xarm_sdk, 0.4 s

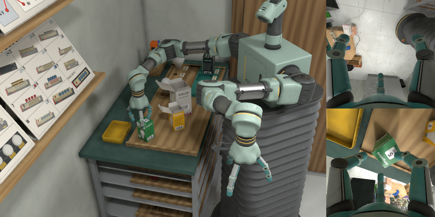R 544 -296 135, 1 0 -100, -75 66 0, 70, tips 0 -43 147, 38 22 147, -37 21 147. L 424 439 356, 0 0 -100, 0 -100 0, 142, tips 0 82 147, 71 -41 147, -71 -41 147. Base. Camera 933 1184 1241, -27 -78 -57, -93 37 -6
right.set_servo_cartesian([543.5, -296.4, 135.4, -179.9, 0.4, -131.3])
right.set_gripper_position(419)
right.move_thumb(0.0, -42.9, 146.8)
right.move_index(37.6, 22.2, 147.3)
right.move_middle(-36.9, 21.2, 146.6)
left.set_servo_cartesian([424.5, 439.2, 355.9, 180.0, 0.1, 0.0])
left.set_gripper_position(850)
left.move_thumb(0.0, 82.0, 146.6)
left.move_index(71.1, -41.0, 146.5)
left.move_middle(-71.1, -41.0, 146.5)
base.move(0.0, 0.0, 0.0)

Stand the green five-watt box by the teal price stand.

right.set_servo_cartesian([523.1, -307.1, 132.3, -180.0, 0.3, -152.5])
right.set_gripper_position(482)
right.move_thumb(0.0, -48.4, 146.8)
right.move_index(41.0, 23.7, 146.2)
right.move_middle(-42.1, 23.9, 146.6)
left.set_servo_cartesian([423.7, 439.1, 356.2, 180.0, 0.1, 0.0])
base.move(0.0, 0.1, 0.0)
